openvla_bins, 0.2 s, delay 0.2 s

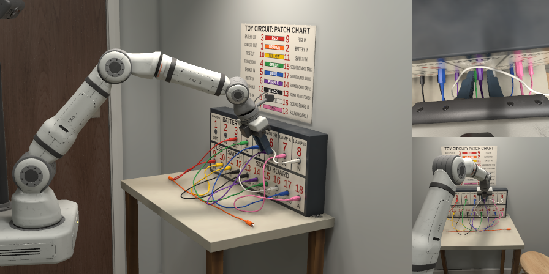R 191 38 1880, 43 80 41, 47 19 -86, 22. Base. Camera 592, 1 -98 -20

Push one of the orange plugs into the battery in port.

114 120 113 126 155 134 52 128 128 128
